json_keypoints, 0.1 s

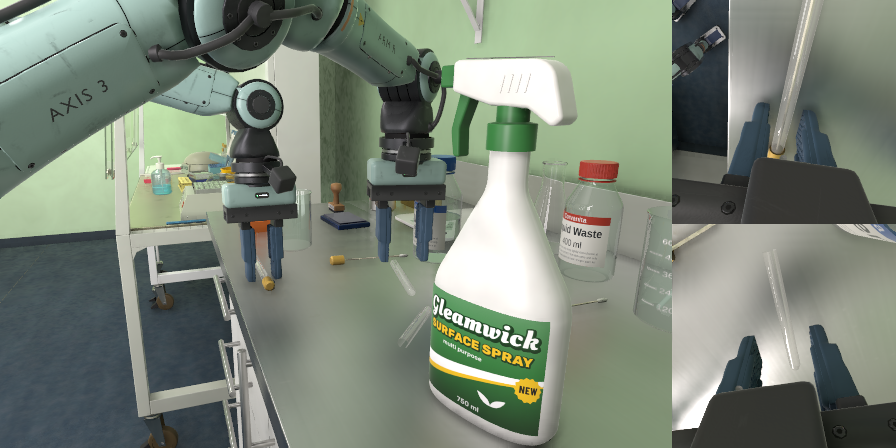R 503 -360 46, -1 0 -100, 49 -87 0, 42. L 434 -180 13, -7 -6 -100, 70 -71 0, 25. Camera -85 -548 240, 87 43 -25, 44 -90 -1
{"right": {"points": [504.0, -360.5, 166.5, 487.8, -333.5, 46.6, 518.4, -387.4, 46.3]}, "left": {"points": [442.3, -172.1, 132.8, 449.8, -195.8, 13.2, 418.0, -163.7, 13.4]}}

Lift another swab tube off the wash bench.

{"right": {"points": [507.0, -361.2, 154.4, 492.7, -338.2, 34.6, 519.5, -384.0, 34.3]}, "left": {"points": [443.6, -172.9, 129.8, 451.2, -197.5, 10.4, 419.0, -164.7, 10.4]}}
